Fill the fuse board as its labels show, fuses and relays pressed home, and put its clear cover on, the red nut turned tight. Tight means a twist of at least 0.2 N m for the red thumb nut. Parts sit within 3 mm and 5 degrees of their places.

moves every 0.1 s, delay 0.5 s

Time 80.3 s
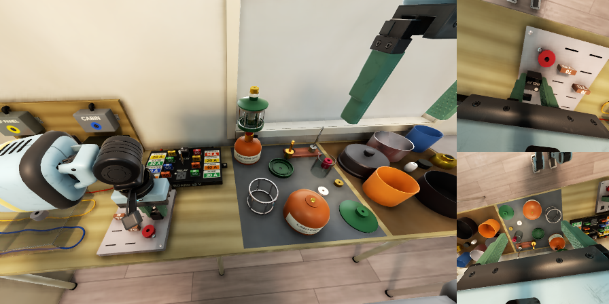C542 R552525292500600500400500491110e616486251 L450605300500600500400500492027e379545269

L511501551
L510506548
L509511542
L505517525
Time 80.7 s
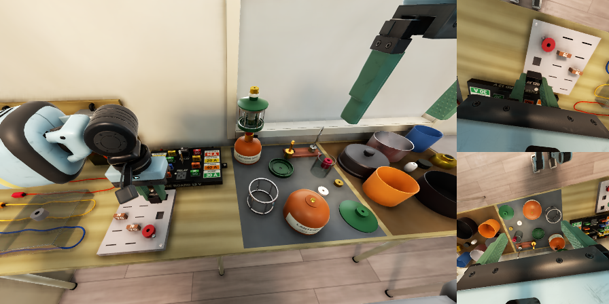C542 R552525292500600500400500491110e616486251 L451592308501600500400501492027e383540272

L502520509
L500515501e500504500
L500508500
L500503500
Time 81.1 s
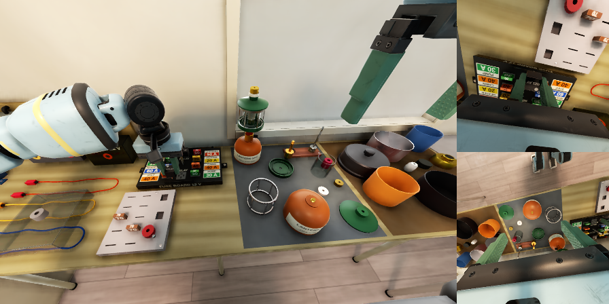C542 R552525292500600500400500491110e616486251 L456593329500600499400500492027e395540281

hold
hold
hold
L500505499
